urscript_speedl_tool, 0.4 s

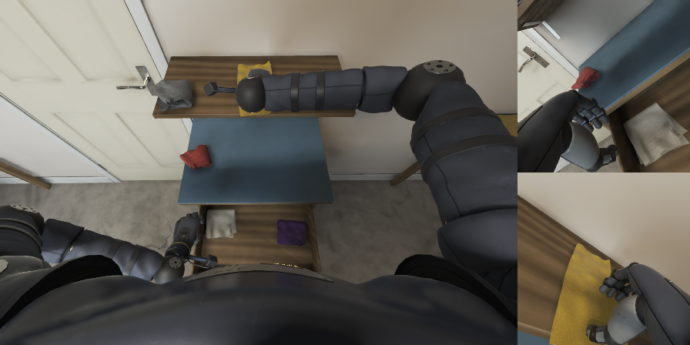R -7 446 512, 4 94 34, 13 -34 93, 51, tips 15 12 125, 21 78 125, 4 78 125, -13 80 121, -27 82 109. L -214 737 161, 0 98 21, 1 21 -98, 34, tips 15 -22 124, 21 -72 126, 4 -71 125, -13 -72 122, -27 -74 109. Base. Head 0 62. Camera 1601, 0 88 47, 100 0 0

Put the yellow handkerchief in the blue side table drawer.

speedl(in_tool([-0.018, -0.081, 0.011, -0.30, 0.12, -0.31]), a=5) # right
rq_move(121) # right
set_thumb([0.000, 0.002, 0.000]) # right
set_index([0.000, 0.000, 0.000]) # right
set_middle([0.000, 0.003, 0.001]) # right
set_ring([0.000, 0.000, 0.000]) # right
set_little([0.000, 0.000, 0.000]) # right
speedl(in_tool([0.000, 0.000, 0.000, 0.00, 0.00, 0.00]), a=5) # left
rq_move(163) # left
set_thumb([0.000, 0.000, 0.000]) # left
set_index([0.000, 0.000, 0.000]) # left
set_middle([0.000, 0.000, 0.000]) # left
set_ring([0.000, 0.000, 0.000]) # left
set_little([0.000, 0.000, 0.000]) # left
set_base([0.000, 0.000, 0.000])
set_head([0.00, 0.00])
